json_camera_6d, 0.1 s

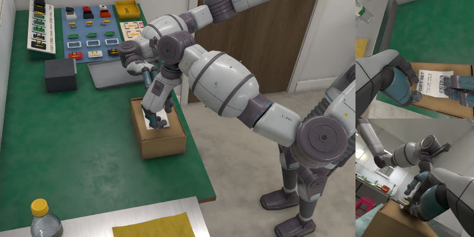R -80 -64 1271, 25 95 -19, 22 -24 -94, 0, tips 21 48 152, 30 64 154, 6 64 154. L -45 -14 1192, 20 47 86, 60 -75 27, 22, tips 22 -36 153, 30 -79 155, 6 -79 154. Base. Camera 1731, 6 -73 -68
{"right": {"position": [-0.080, -0.064, 1.271], "rotation": [0.942, -0.195, 0.273, 0.224, -0.243, -0.944], "gripper": 0.000, "thumb": [0.021, 0.048, 0.152], "index": [0.030, 0.064, 0.154], "middle": [0.006, 0.064, 0.154]}, "left": {"position": [-0.045, -0.014, 1.192], "rotation": [-0.773, -0.463, 0.434, 0.602, -0.751, 0.273], "gripper": 0.022, "thumb": [0.022, -0.036, 0.153], "index": [0.030, -0.079, 0.155], "middle": [0.006, -0.079, 0.154]}, "base": [0.000, 0.000, 0.000]}

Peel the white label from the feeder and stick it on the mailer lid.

{"right": {"position": [-0.080, -0.064, 1.271], "rotation": [0.942, -0.195, 0.273, 0.223, -0.243, -0.944], "gripper": 0.000, "thumb": [0.024, 0.055, 0.150], "index": [0.029, 0.059, 0.152], "middle": [0.006, 0.062, 0.152]}, "left": {"position": [-0.048, -0.015, 1.203], "rotation": [-0.773, -0.459, 0.437, 0.598, -0.757, 0.264], "gripper": 0.023, "thumb": [0.021, -0.037, 0.153], "index": [0.030, -0.079, 0.155], "middle": [0.006, -0.079, 0.154]}, "base": [0.000, 0.000, 0.000]}
